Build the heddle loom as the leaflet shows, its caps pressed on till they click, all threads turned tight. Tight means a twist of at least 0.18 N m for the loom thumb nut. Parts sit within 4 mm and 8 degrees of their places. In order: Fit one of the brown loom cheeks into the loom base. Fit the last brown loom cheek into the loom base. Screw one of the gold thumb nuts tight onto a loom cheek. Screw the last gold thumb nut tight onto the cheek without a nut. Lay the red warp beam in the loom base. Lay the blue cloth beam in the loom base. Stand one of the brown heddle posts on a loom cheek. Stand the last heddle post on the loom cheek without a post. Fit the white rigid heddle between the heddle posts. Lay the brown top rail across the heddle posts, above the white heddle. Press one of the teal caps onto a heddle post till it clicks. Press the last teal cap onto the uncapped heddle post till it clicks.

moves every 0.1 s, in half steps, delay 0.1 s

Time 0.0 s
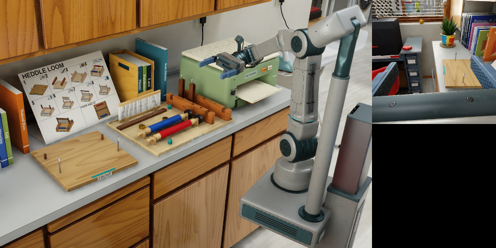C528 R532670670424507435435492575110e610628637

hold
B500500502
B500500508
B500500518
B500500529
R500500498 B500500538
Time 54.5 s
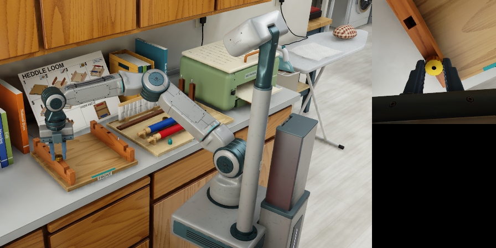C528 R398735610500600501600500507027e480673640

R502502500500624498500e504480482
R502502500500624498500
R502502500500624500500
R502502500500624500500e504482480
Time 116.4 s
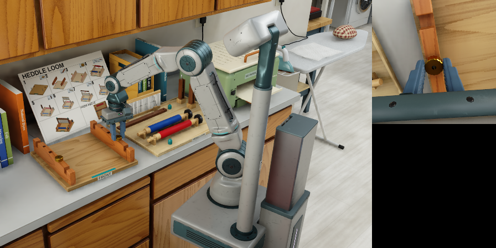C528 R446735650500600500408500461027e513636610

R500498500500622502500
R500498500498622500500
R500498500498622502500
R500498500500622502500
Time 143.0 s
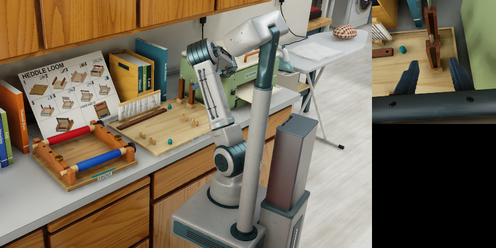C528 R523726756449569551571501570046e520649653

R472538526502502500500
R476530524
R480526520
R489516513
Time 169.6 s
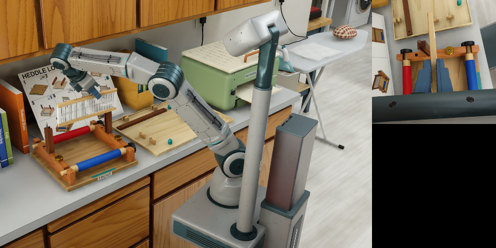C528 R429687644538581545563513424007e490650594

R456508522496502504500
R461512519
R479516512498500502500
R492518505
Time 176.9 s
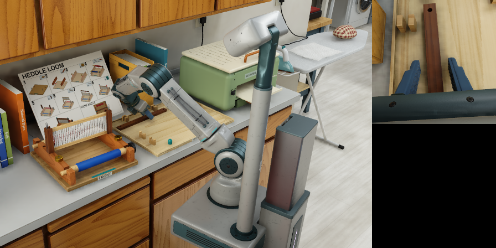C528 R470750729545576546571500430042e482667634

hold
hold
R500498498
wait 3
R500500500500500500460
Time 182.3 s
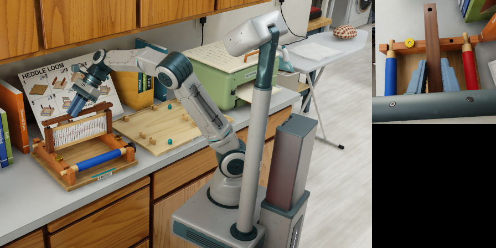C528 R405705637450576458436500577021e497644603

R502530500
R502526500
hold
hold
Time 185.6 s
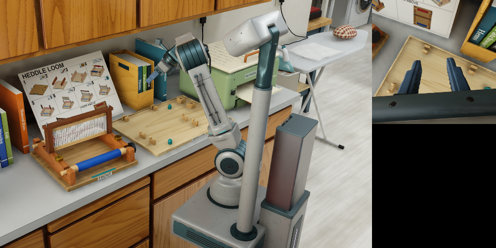C528 R475705724438575522533500594038e510641628

R560566571500534500500e472532545
R556574568500532500500e474536548
R554578566502532500500e476536548
R549584560502532500500e476540548
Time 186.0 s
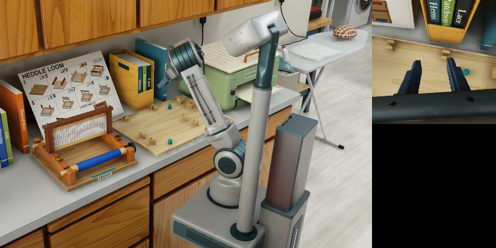C528 R487719739444575535554501584038e505648638

R547586552500530500500e476542548
R538574543500524500500
R529554534502518500500
R515530517502510500500
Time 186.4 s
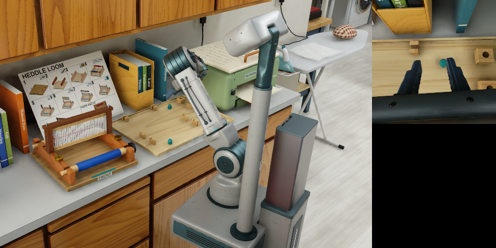C528 R495735750452575545569500572038e501656647

hold
hold
hold
hold
R493520507
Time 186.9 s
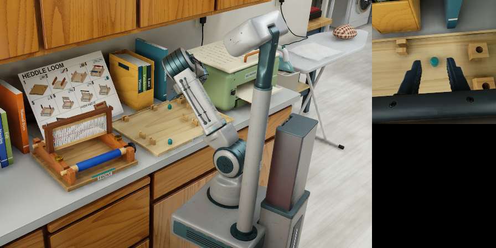C528 R497737751454575547571500570038e501656647

R485540513498500500500
R483550515
R485544515
R489538511e485528517
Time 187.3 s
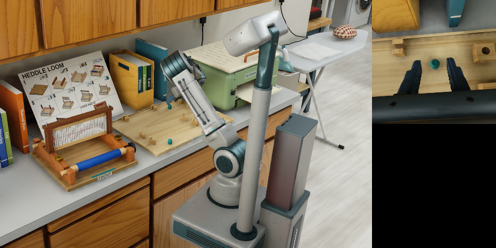C528 R494745754453575547571501570038e499662652

R489532511
R493520507
hold
hold
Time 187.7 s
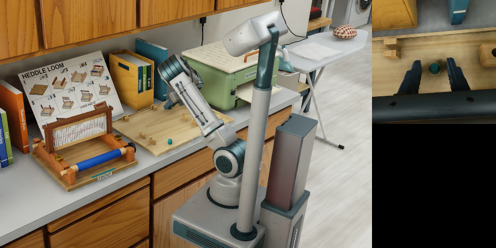C528 R492750756453575547571501570038e497665654

hold
R500500500500500500462
hold
hold
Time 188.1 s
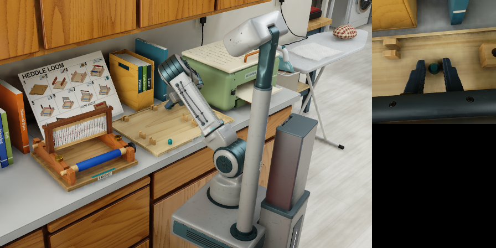C528 R492750755453575547571501570017e497665654

hold
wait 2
R483478491500494500500
R464460481500484500500
R441450467500474500500
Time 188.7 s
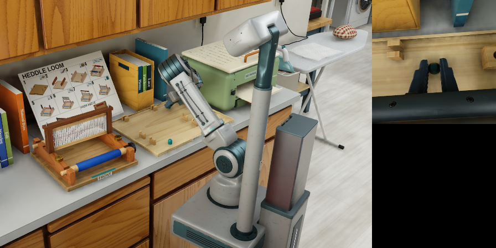C528 R489746754451575545568500573017e498663652

R428454456500466500500e498478470
R425456448500464500500e497478468
R429456442500462500500e501476470
R438456435500462500500e505472467
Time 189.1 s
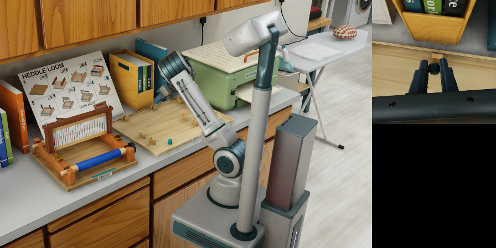C528 R474737743442575532548500588017e497658645

R444456428500462500500e509472465
R449456424498462500500e511470465
R453456422498462500500e513472465
R457456419500462500500e513472465
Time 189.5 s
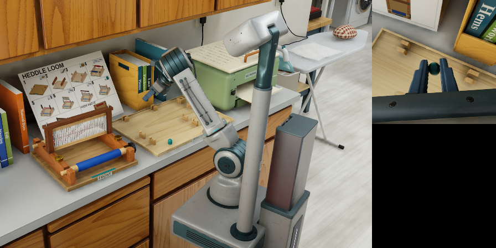C528 R464728728436575515523500597017e500652638

R457456417500462500500
R459456415500462500500
R461456415498462500500
R463456415498462500500
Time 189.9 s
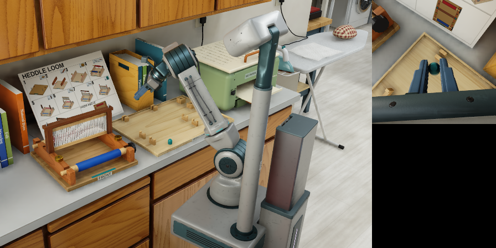C528 R455719711435576497496500600017e503646630

R465456415500462500500
R465456415500462500500e511482467
R465456413498462500500e509486469
R465458413498462500500e510486471
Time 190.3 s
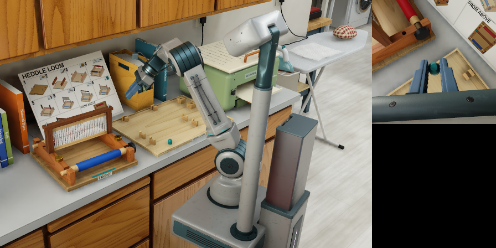C528 R448710693438576480469500595017e506642623

R465458415500464500500e512486473
R467458414500464500500e510488475
R467460414500464500500
R474470424498466500500
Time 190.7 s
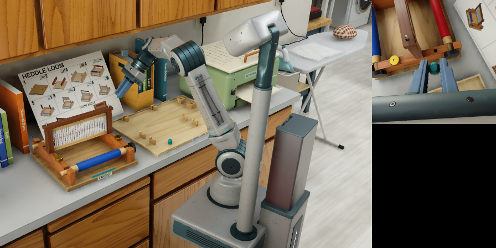C528 R441702675445576465446500584017e509639618

R479478438498472500500
R489490465
hold
R500500500500500502500
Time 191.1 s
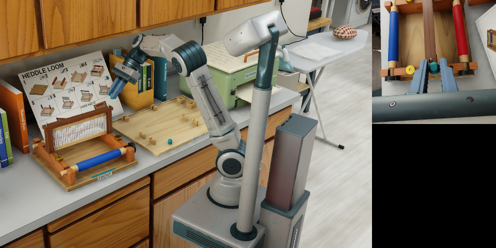C528 R438699667450576458436500577017e509639616

hold
R500500500500500500500
R498500498
R491502489
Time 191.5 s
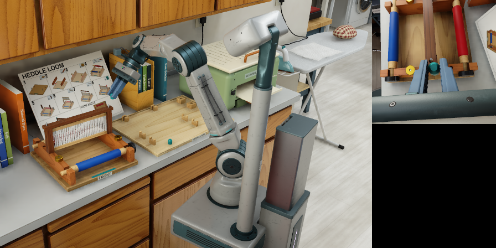C528 R438699667450575458436500577017e509639616

R482508477
R482514475
R486518481
R493522491
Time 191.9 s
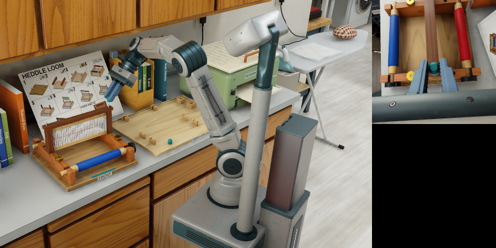C528 R435701663450575458436500577017e509639614

R498522496
R500516500
hold
hold
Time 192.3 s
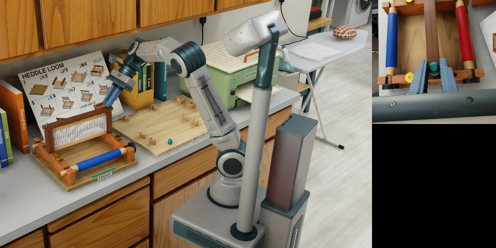C528 R435705662450575458436500577017e508639614

hold
R500506500
R500514500
R498518498
R498520498
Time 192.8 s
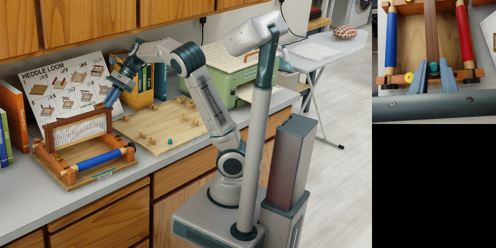C528 R435705662449575458436500576017e508639615

R496526498
R496528498
R496530498
R496528498
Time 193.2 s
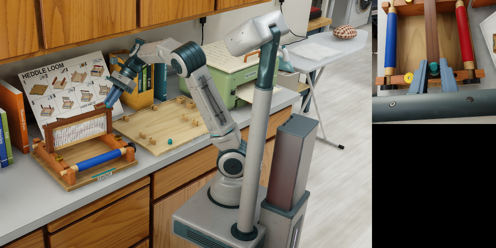C528 R435706662448574457436499576017e508639615

R496518498
R498508500
R498500500e494504495
R500494502
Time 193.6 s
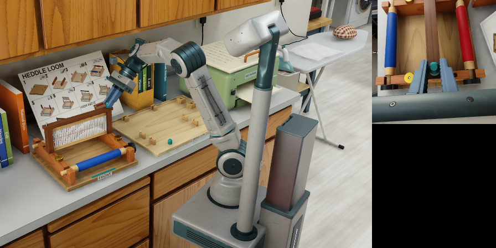C528 R434706662449575457436500576017e508639615

hold
R502494502
hold
hold
R502502500
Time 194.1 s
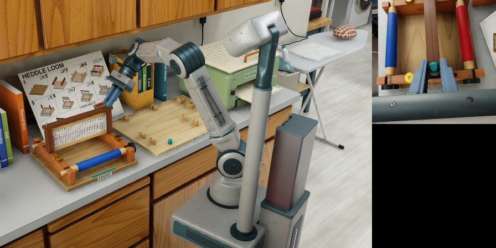C528 R434705662450575457436500576017e507639614

R502508500
hold
hold
hold
R500502502500500498517
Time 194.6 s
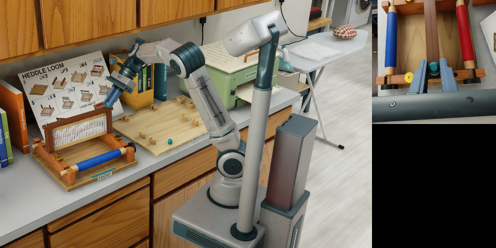C528 R435706662449575457436500576017e507639614

hold
hold
hold
hold
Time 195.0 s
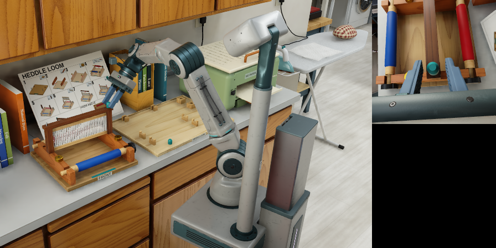C528 R435706662450575457436501577034e507640614

hold
R500474500
R508456501
R539476507502500500500
R571516514502502500500
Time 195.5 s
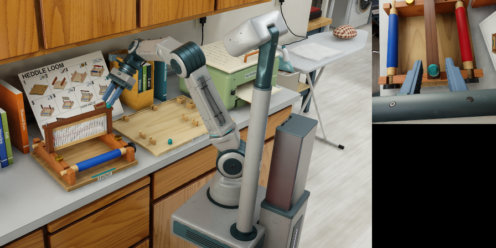C528 R436701662450575458436500576034e510638614

R590542521500504498500
R594552520500506498500
R594558518502504498500
R596558520502504498500
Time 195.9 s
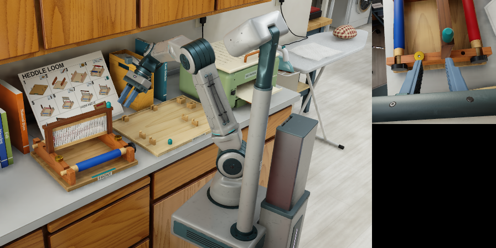C528 R454710666449576460438500578034e518635615

R596558520502504498500e511496511
R594558520502504498503
R594558518502504496500
R596558520502504496500
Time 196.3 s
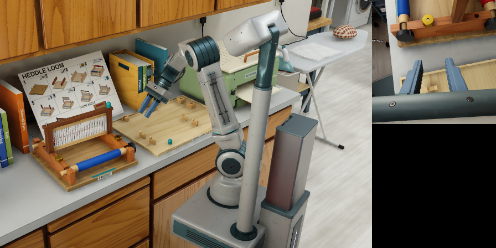C528 R473722670448577462440500580037e520634618

R596558522502504498500
R592558520502504498500
R582550517
R565540515500502498500
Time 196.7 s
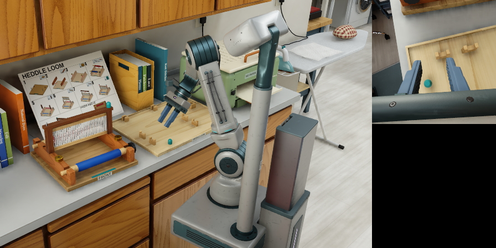C528 R492733674448578464443500582037e519636625

R539524507500502498500
hold
hold
hold
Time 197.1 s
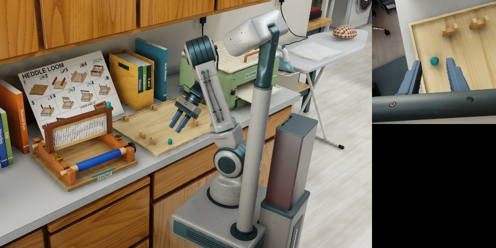C528 R499738675448578465444500583037e519637628

R500500502
hold
R496510498
R489530493
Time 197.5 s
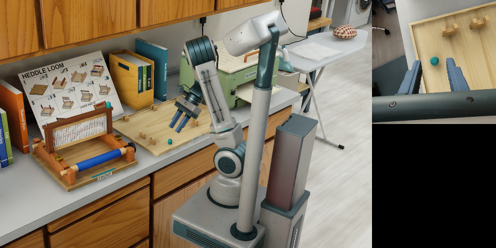C528 R499738675449578465444500583037e518638628

R485544489
R483546489e469520513
R485542491e471518512
R487538491e475516512
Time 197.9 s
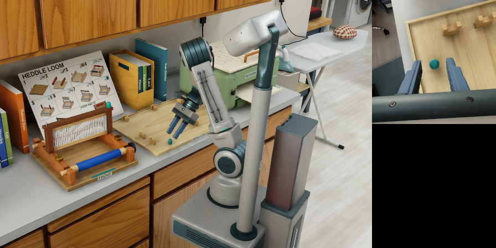C528 R496746673449578465444500583037e512641631

R491526493e483510507
R496512496
hold
hold
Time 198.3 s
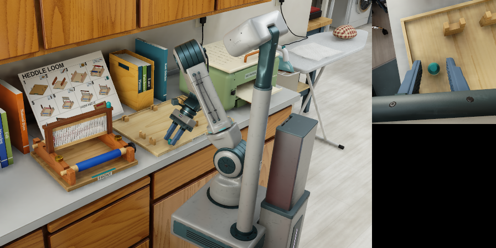C528 R494751672449578465444500583037e510643632

R500500500500500500463
R500500500
hold
hold
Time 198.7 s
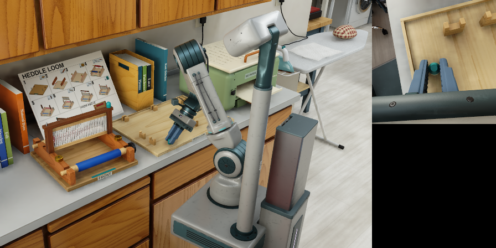C528 R494751672449578465444500583017e510643632

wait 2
R489480483
R473458464500502500500
R455448442
R442452431500504500500
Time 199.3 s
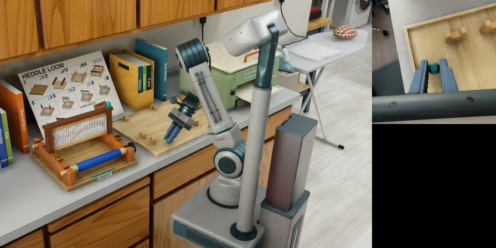C528 R491745667448578465444500583017e516637623

R432456427500504500500
R426454430500506500500
R418454437500508500500
R415454443500508502500
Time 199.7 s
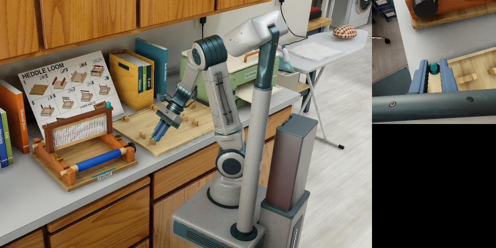C528 R477736653448579467447500585017e531630611

R411456449500508502500
R410456451500510500500
R408456454498510500500
R406456456498510502500
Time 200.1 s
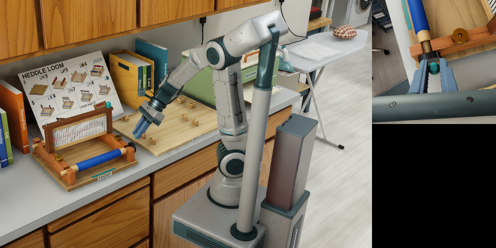C528 R458727642446579471453501588017e537629607

R406456458500510502500
R404456460500512500500
R404456462500512500500
R403458464500512502500
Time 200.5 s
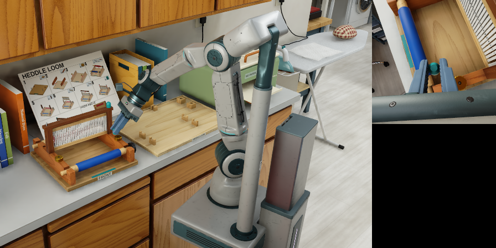C528 R439718634444579475460501592017e533629604

R401460466500512502500e454510474
R401458470500514502500e445514468
R399458472500514500500e441518469
R400460476500514500500e437522471
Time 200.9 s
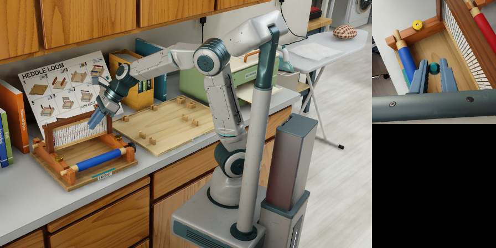C528 R418709627442579480468501595017e522632598

R398462478500514502500e433528469
R400462482500516502500
R413466487500514502500
R431474492500512502500
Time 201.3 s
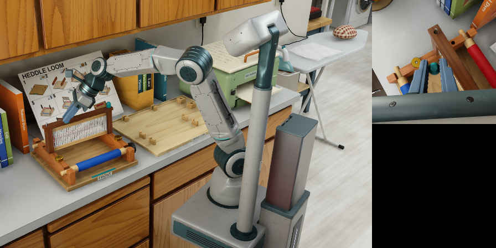C528 R398701623440579486478501598017e508639592

R460486497
R486494499
R500498500
hold
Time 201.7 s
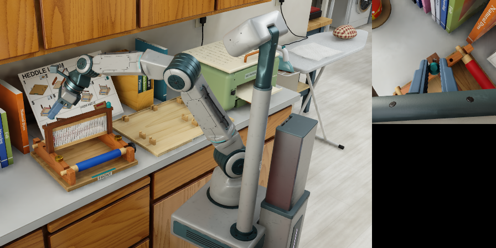C528 R390699622439579489482500598017e504641591

R498500500
R486504499
R476508498
R474514498
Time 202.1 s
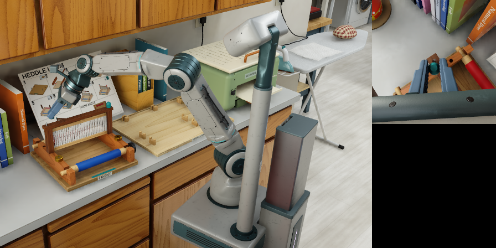C528 R389699622439579489482500598017e502642591

R480518498
R490522499
R498524498
hold
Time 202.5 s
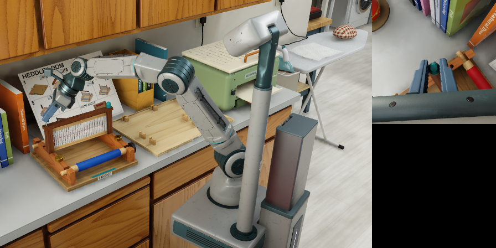C528 R385703622439579489482500598017e499644591

R502504502
hold
hold
R500508500
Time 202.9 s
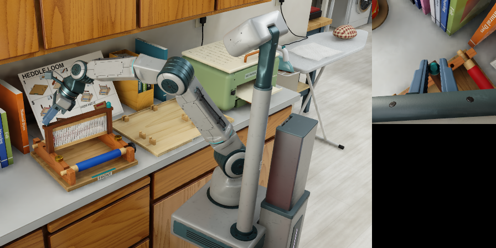C528 R385704622439579489482500598017e499644591

R498514500
R498518500
R498518500
R496524500
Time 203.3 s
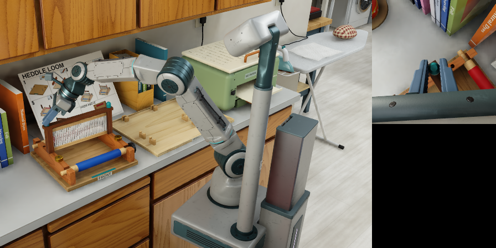C528 R385705622438578489482500598017e499644591

R496530500500500496500
hold
hold
R498520500
R500510500
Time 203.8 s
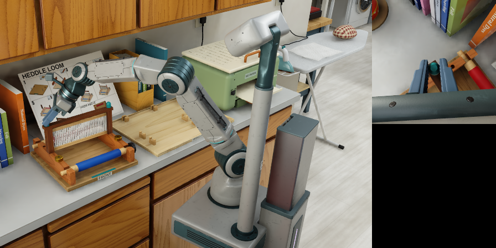C528 R385706622438577489482500598017e498644591

R500502500
R500494500
hold
R502494500
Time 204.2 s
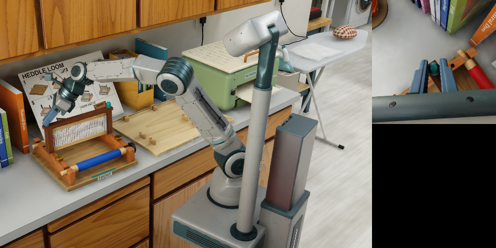C528 R385705622439579489482501598017e498645591

hold
hold
R500502502
R500508502
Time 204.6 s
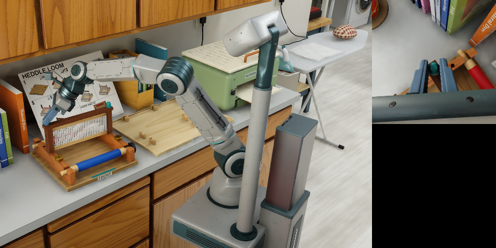C528 R385705622439579489482501598017e498644591

hold
hold
hold
R500502500500500500518
hold
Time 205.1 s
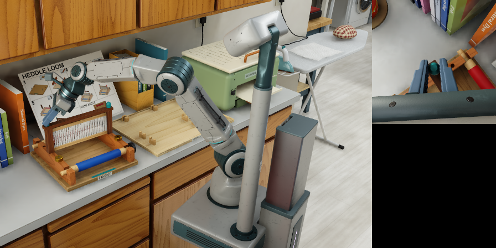C528 R385706622439578489482501598017e498644591

hold
hold
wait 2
R505478494
R515456485500500500508
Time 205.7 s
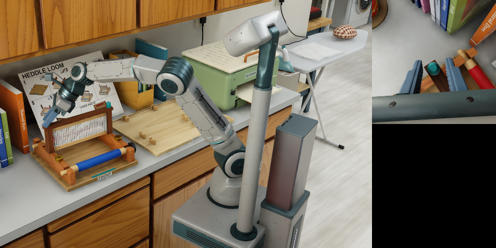C528 R385706622439579489482501598035e499644591

R535446461
R551452442500500500515
R560456429
R560458431500500498503
